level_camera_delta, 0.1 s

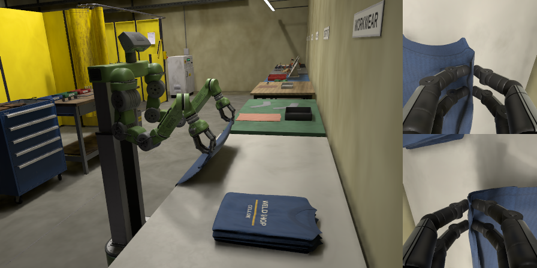R 19 462 1332, 45 88 -12, -85 47 23, 0, tips 18 -6 147, 18 11 147, -18 10 147, -18 -6 147. L 170 462 1911, 46 88 -11, 85 -47 -22, 1, tips 18 9 147, 18 -8 146, -18 -8 146, -18 8 147. Base. Camera 1448, -1 28 96, 100 5 0

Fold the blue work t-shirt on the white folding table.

R529486492499500495499t500525485i500464478m500464477r500535476 L529487492498500495499t500475486i500535478m500534479r500465477 B500500500
